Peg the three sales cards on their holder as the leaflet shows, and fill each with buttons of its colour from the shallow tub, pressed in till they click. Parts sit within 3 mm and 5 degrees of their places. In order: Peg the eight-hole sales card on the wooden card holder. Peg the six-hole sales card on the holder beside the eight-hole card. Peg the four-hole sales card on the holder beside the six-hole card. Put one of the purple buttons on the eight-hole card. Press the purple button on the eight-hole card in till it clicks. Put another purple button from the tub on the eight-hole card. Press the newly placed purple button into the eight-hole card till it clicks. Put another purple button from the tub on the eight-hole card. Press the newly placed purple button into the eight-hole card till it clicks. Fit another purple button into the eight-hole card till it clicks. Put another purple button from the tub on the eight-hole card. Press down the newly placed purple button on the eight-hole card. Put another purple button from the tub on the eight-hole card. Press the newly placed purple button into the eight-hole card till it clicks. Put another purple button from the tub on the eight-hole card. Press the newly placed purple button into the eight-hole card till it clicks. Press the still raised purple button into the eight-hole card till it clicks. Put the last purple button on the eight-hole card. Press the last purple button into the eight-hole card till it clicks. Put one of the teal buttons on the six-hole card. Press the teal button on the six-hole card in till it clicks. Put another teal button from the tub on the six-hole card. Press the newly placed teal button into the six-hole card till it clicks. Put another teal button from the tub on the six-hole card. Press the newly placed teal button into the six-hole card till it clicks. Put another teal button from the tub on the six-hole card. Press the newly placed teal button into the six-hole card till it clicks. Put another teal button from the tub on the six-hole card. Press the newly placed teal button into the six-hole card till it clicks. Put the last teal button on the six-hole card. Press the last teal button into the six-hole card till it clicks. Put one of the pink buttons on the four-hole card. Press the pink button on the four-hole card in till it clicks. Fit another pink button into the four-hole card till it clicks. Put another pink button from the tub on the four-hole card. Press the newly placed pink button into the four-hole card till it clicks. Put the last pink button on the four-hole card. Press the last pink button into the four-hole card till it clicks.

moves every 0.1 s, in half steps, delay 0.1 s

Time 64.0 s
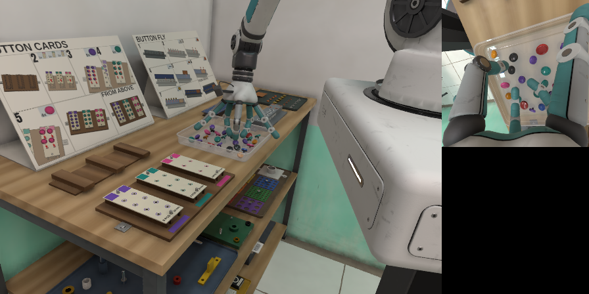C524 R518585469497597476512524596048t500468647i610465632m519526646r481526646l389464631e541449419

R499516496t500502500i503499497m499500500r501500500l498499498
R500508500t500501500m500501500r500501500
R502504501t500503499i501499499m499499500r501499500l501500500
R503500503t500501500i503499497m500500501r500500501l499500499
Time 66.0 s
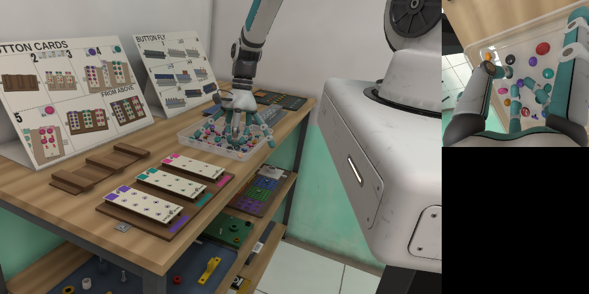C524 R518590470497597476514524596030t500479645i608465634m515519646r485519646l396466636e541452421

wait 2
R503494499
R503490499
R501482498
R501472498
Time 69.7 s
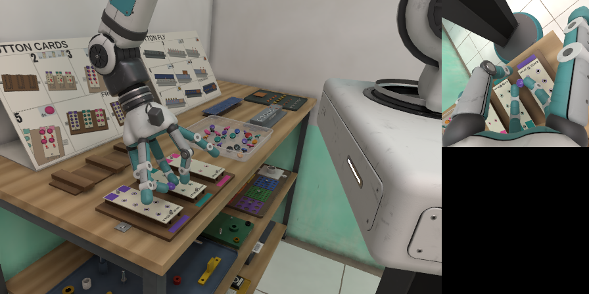C524 R484576382550583476426555538030t500479645i608465634m515519646r485519646l397467636e504436376

R486522464497488497500
R493524481
R498516493
hold
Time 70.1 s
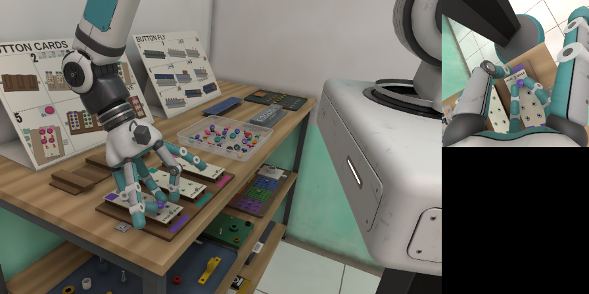C524 R481580375553582478424558531030t500479645i608465634m515519646r485519646l397467636e498441371

hold
hold
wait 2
R503498503
hold
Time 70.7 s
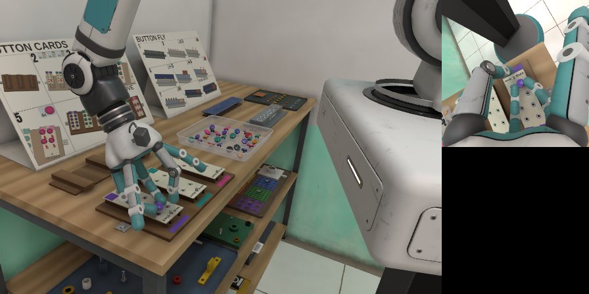C524 R481581375553582478424557531030t500479645i608465634m515519646r485519646l397467636e497442371

hold
R502500501
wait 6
R502506501
R502514501
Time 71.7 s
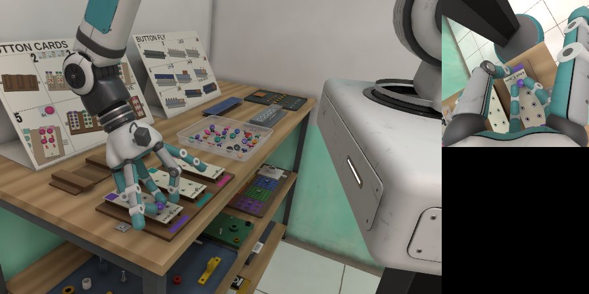C524 R482581375553582478424557531030t500479645i608465634m515519646r485519646l397467636e497442371

R502514501
R502508501
R502502501
R500500500
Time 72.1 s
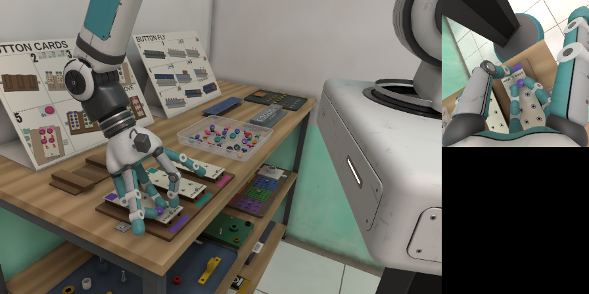C524 R481583375553582478424557531030t500479645i608465634m515519646r485519646l397467636e496444372

Rt500499501i501499499m499501500r501500500l498499499
Rt500496501i503499497m500502500r500502500l494498496
Rt500495501i505498495m501503501r500503500l493497494
Rl493498494
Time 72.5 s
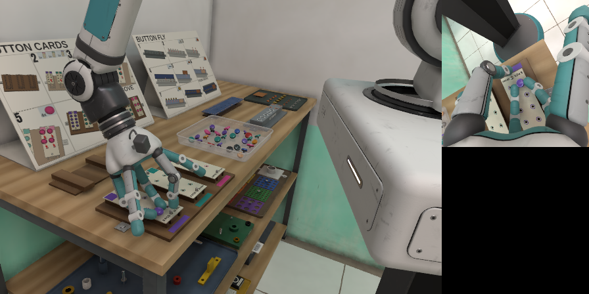C524 R481584375553582478424557531031t500478646i608465633m515519646r485519646l394466635e496444372

Rr500503501
Rt500498500m501503501r499503501
R504498501t500495500m503506500r497506501
R506496500t500498500m501505500r498505501
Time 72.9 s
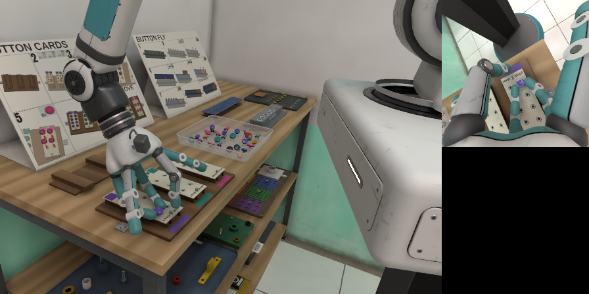C524 R481583375553582478424557531035t500474647i613463629m516520646r485520646l388464630e496444372

R509494499t500496500m503508500r496508501
R509492499t500494500m505509501r493510501
Rm506509500r493510500
Rm503503500r494508500
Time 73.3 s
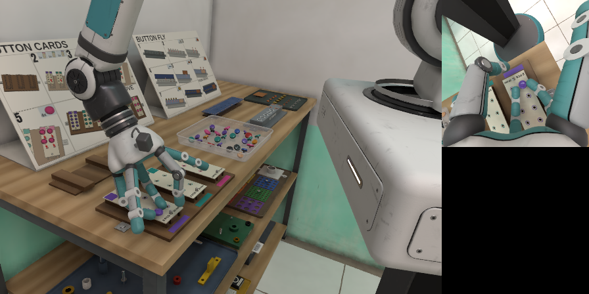C524 R482582375553582478424557531048t500469647i613463629m518527646r482526647l387464629e497442371

Rr495506500
Rm500498500
Rr497504501
R502498501m499498500r498503502
R504490499
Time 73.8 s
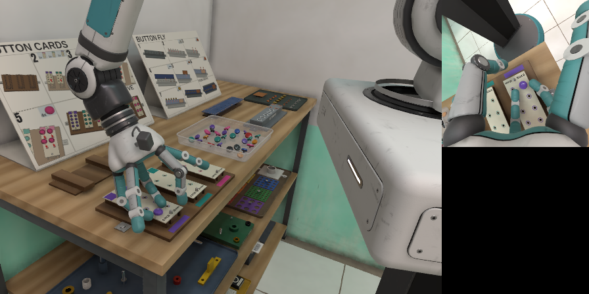C524 R482582375553582478424557531057t500465647i613463629m521529646r478530645l387464629e497442371

R505482497r499502502
R504482499r501499501
R505488504502500501500r503496500
R511496518503500505500r503496499
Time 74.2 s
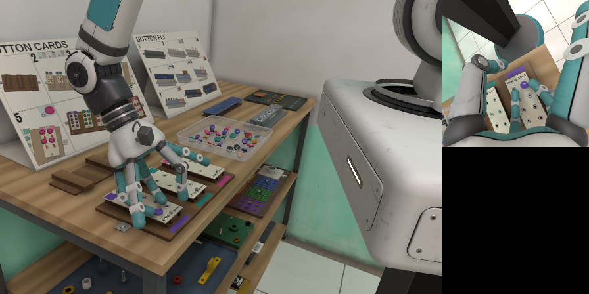C524 R483579374553582478424557531057t500465647i613463629m520528646r477532647l387464629e499440371

R518500531503500509500
R516502524
R507502511501500503500
R502504501
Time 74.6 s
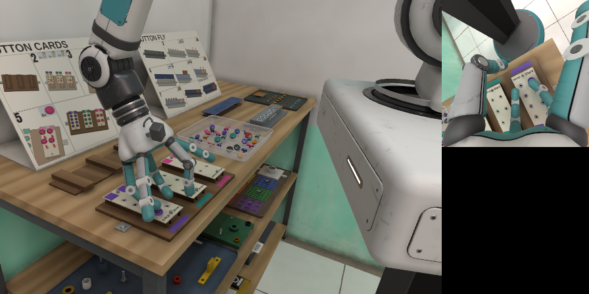C524 R485579379549585479422553532054t500465647i613463629m520528646r479529647l387464629e501438373

R502506501
R502508501
R502508501
R503506499
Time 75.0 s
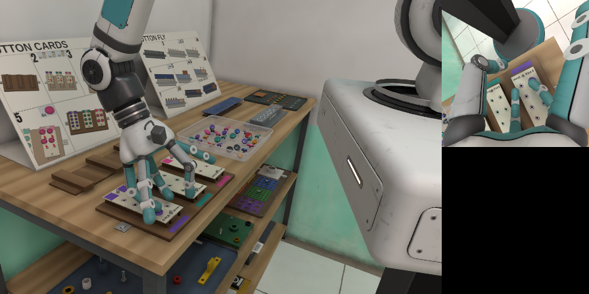C524 R485581379549585480422553532054t500465647i613463629m520528646r479529646l387464629e500439373

Rm501502501
hold
Rm501503502
Rm501504502
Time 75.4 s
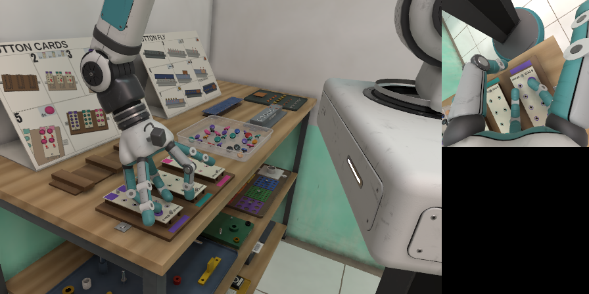C524 R485582379549585480422553532053t500465647i613463629m520526645r479529646l387464629e500439373

R504498501
R507486511500504500500m502505502
R510474522500508500500t500502500m500502501r501499500
R510474528502520501500t500502499m499498499
R510482528501532503500t500511496i497501503m494491496r505493497l503501503
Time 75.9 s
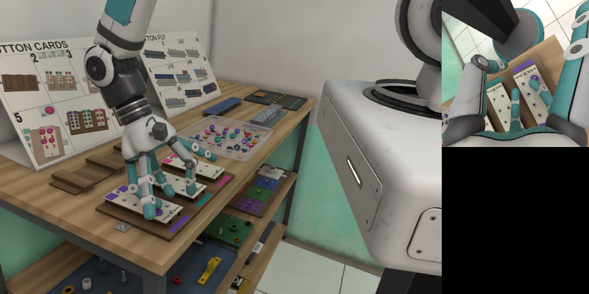C524 R486578382548585478423553536054t500466647i613463629m521529647r479528646l387464629e504436375

R511490531501538503500t500501500i501500500m498497500r501498500l500499500
R511492533501538503500t500506498i498501502m497495498r503495498l502500501
R511494533502538501500t500496502i501500499m502502501r499502501l499499499
R511496533502538501500m501502501r499501501l499500499
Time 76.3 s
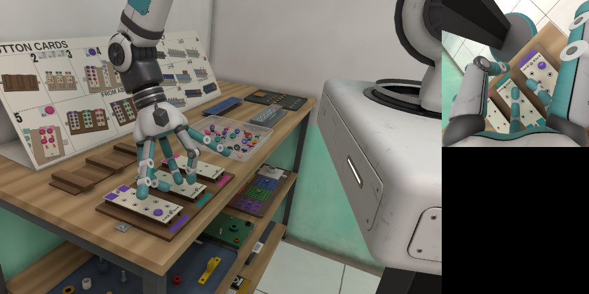C524 R487576387540586468433551554045t500470645i613463629m518524646r482525645l388463630e508435381

R510496535501538503500i504499496
R510496535501538503500i504499496
R512498535501538503500
R510498535502538501500
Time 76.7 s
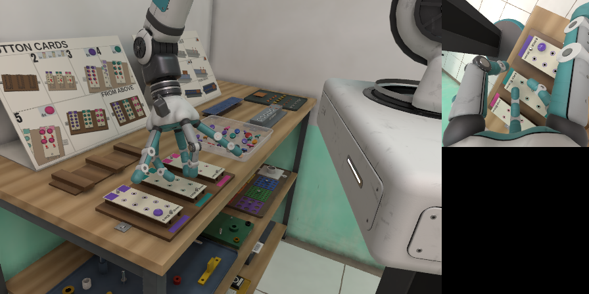C524 R489576394528587459451550571048t500468646i610464632m519526647r481526646l388463629e513434387

R510498537504538501500
R510498537504538501500
R510500535502538501500
R510500535502538501500
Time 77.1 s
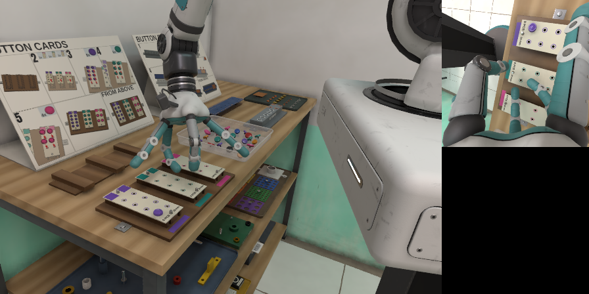C524 R490576402515588454472548583048t500468646i610464631m519526647r481526646l387463629e519434393

R510498537504538501500
R510498537504538501500
R510498537504538501500
R510498537502536501500
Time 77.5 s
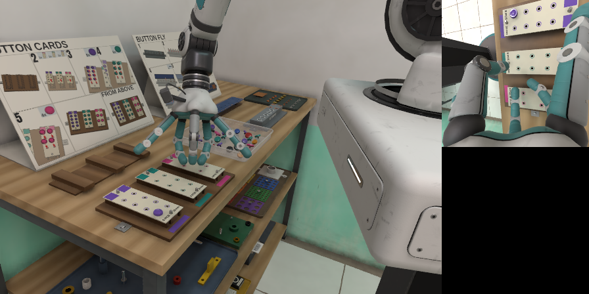C524 R492576410502589454497546589048t500468646i610464631m519526647r481526646l387463629e524434397

R510498535503536499500
R510500535504538499500
R508498536504538499500
R510498537503538499500
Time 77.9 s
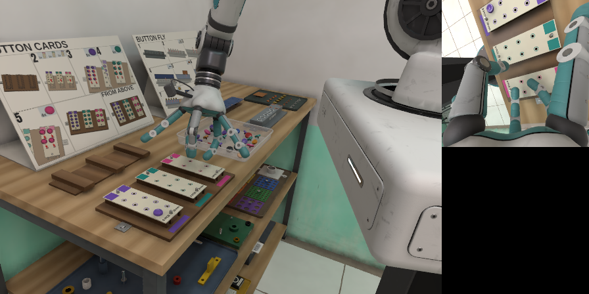C524 R493576419488590457525544586048t500468646i610465631m519526647r481526646l387463629e530433401

R510500537503538499500
R510500537502538501500
R510498537502538501500
R510498537503538499500
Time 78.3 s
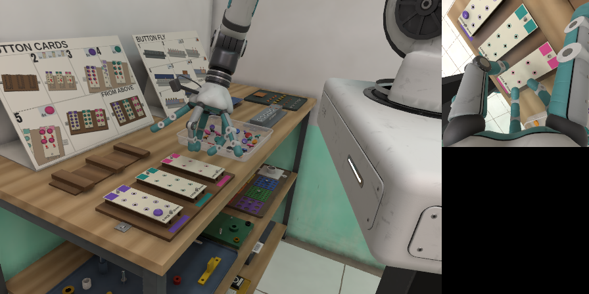C524 R494576427477590463548543576048t500468646i610465631m519526647r481526646l387463629e535433403

R508498536503538497500
R509498538503538499500
R509498538503538499500
R509498538503538499500
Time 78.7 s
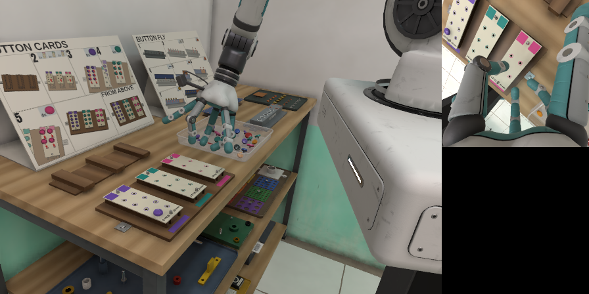C524 R495576435470591471566541562048t500468646i610465631m519526647r481526646l387463629e537432404

R509498538503538497500
R509500538503538497500
R509500538503538499500
R509498538503538499500
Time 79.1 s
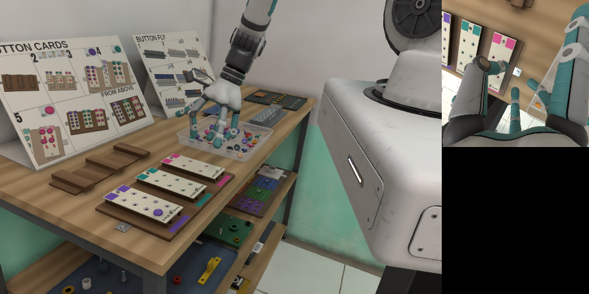C524 R497576444465592482582539542048t500468646i610465631m519526647r481526646l387463629e540432405

R511498539501538498500
R511498539501538498500
R511500539501538496500
R509502538501538496500
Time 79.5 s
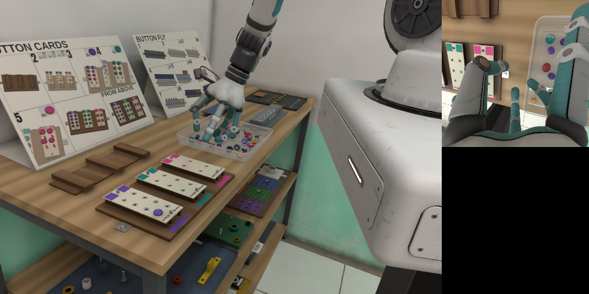C524 R499576453463593492591538517048t500468646i610465631m519526647r481526646l387463629e542433406

R510502537501538498500
R510504537501538498500
R510506535501538496500
R510506535501536496500
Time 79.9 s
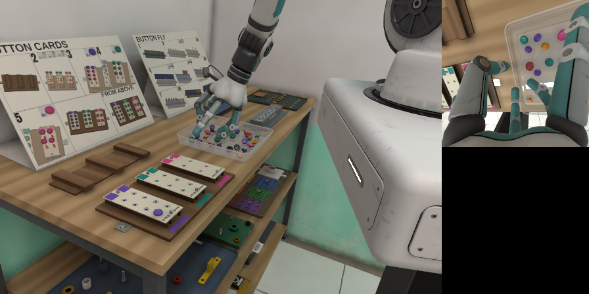C524 R501577461464593503593536490048t500468646i610465631m519526647r481526646l387463629e542433407

R509508530501532498500
R509512526501526498500
R509520519501514498500
R506522514
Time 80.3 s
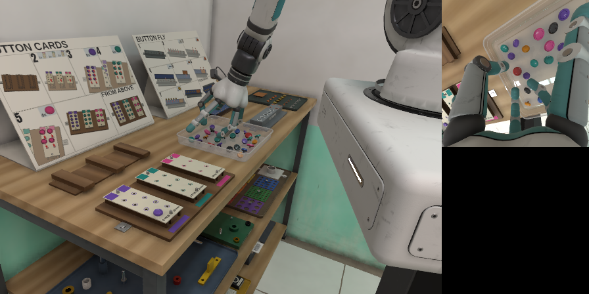C524 R503580469468594511589534469048t500468646i610465631m519526647r481526646l387463629e542436409

R502514507
hold
R501498498
hold
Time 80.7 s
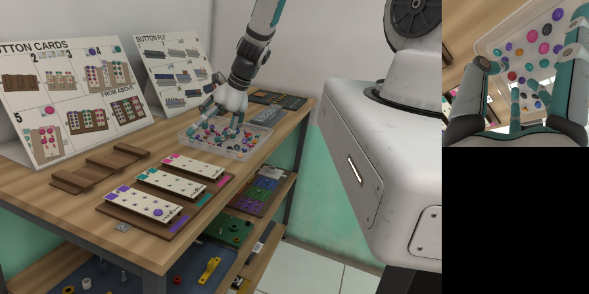C524 R503583471468594512588534467048t500468646i610465631m519526647r481526646l387463629e542438412

R501500498
R494510498
R490522499
R492524500
R498516499t500501500i502499498m499498500r501499500
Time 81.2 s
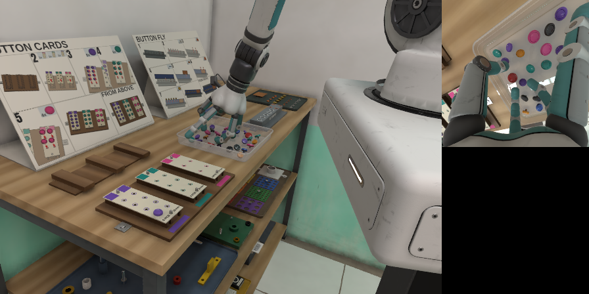C524 R502586471468594512588534467048t500468646i610465631m519526647r481526646l387463629e541440413

R503508497m500499500
R508504496t500502499i500499499m499498499r502498499l503501503
R508502496t500502500i502499498m499498500r501498500l499500500
R506500495t500505500m497495500r503496500
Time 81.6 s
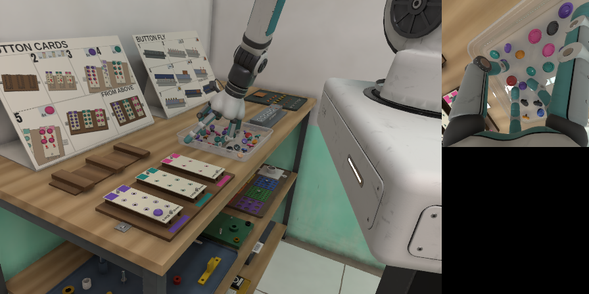C524 R502589471468594512588534467046t500469646i610464632m518525646r482525646l388463630e540442414

R506500495t500508501m495493501r505494501
R506500495t500510500i503499497m493491500r506492500
Rt500501499m498498499r501499499l500500499
Rt500499499i499500501r501500498l502500501
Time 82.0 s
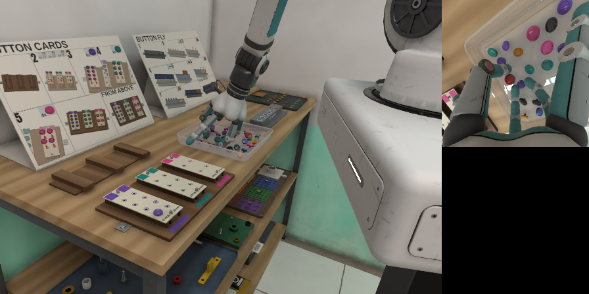C524 R503589470468594512588534467033t500477647i611464631m515519647r485520647l388464630e541442414

Rt500497499i498501502l502501502
Rt500504500i498501502m496497499r504497499l501500501
Ri498501502
Rl500500499
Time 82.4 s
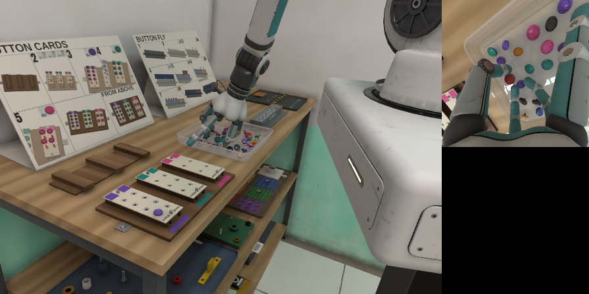C524 R503589470468594512588534467033t500476645i610464632m515519646r484520646l392465634e541442414

Rl501500500
hold
Rl504501503
R501498496
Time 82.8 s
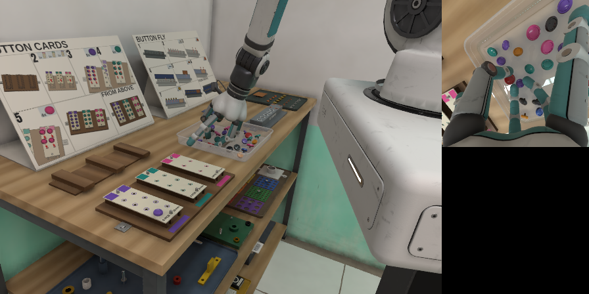C524 R503589470468594512588534467027t500480646i608465633m514516647r485517646l393465634e541442414

hold
hold
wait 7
R501496498
R501494498
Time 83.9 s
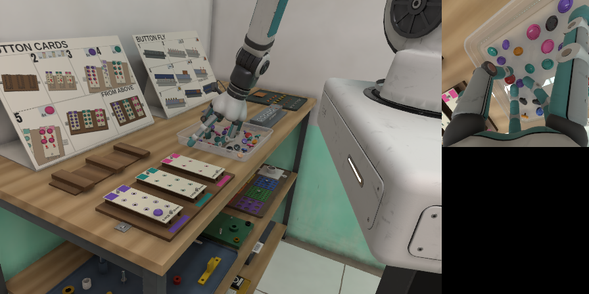C524 R503589470468594512588534467027t500480646i608465633m514516647r485517646l397466637e541442414

R501492498
R501488496
R501476496
R501470498
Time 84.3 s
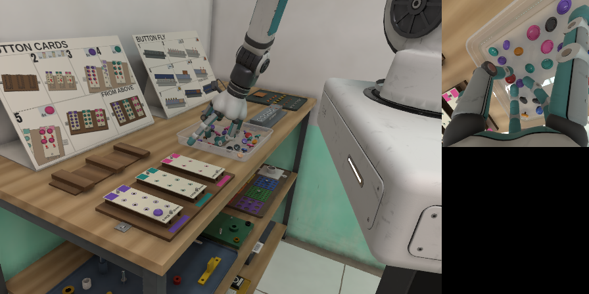C524 R503588470468594512588534467027t500480646i608465633m514516647r485517646l397466637e541440413

R501478498
hold
R501498498
hold
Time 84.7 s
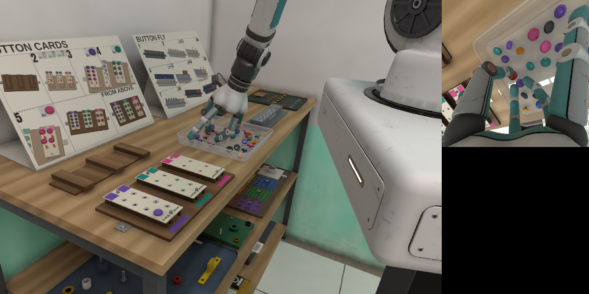C524 R503584470468594512588534467027t500480646i608465634m514516647r485517646l397466637e541439412

hold
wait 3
R499478489
R495460475501496503500
R490456453503484505500
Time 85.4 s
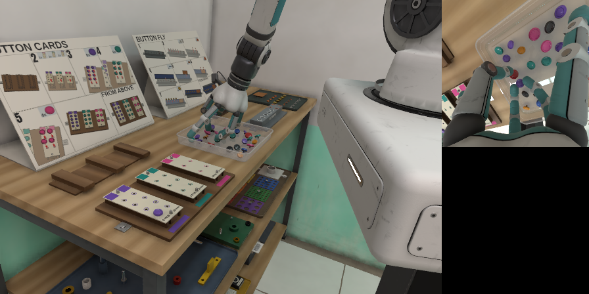C524 R502580468468594512588534468027t500480646i608465634m514516647r485517646l397466637e542435409

R485468435502470507500
R480480423501464509500
R478488416501464511500
R479494414501466511500
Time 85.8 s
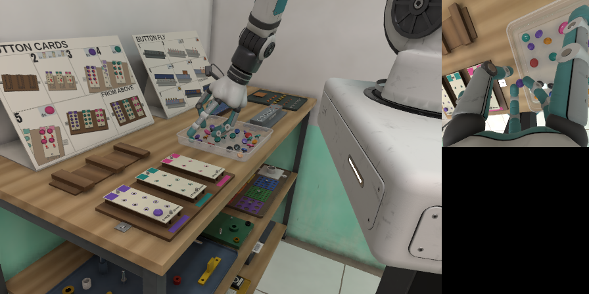C524 R499576455461592506591539487027t500480646i608465634m514516647r485517646l397466637e542430404

R479496414501466511500
R479498414499464510500
R478498416499464510500
R480498416497464510500
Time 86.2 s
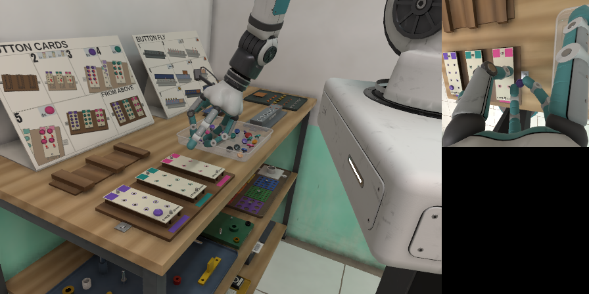C524 R493575434454589494587546514027t500480646i608465634m514516647r485517646l397466637e540427399

R480498416497464510500
R480498416497464510500
R480498416495466511500
R479498418495466511500
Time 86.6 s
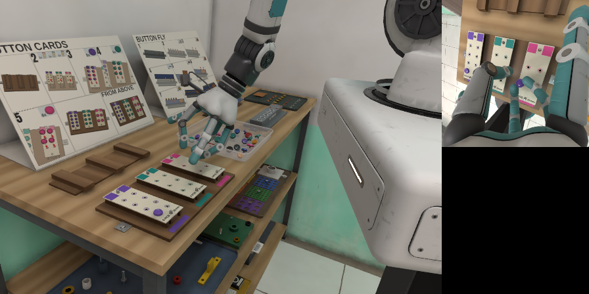C524 R489575418452586481579552532027t500480646i608465634m514516647r485517646l397466637e538426397

R480500416493464508500
R479500418493464508500
R479500418493464508500
R481502419493466508500
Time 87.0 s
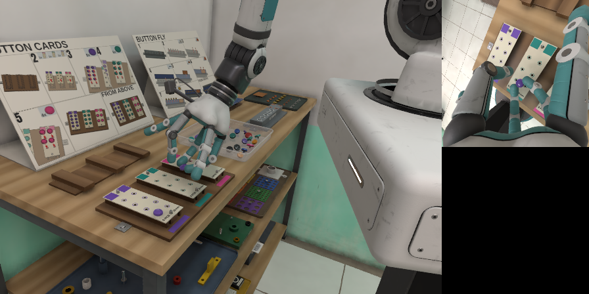C524 R485575400453581465565558549027t500480646i608465634m514516647r485517646l397466637e533427395

R482506423494466506500
R485512435494470506500
R487518448494476505500
R492522464495486503500
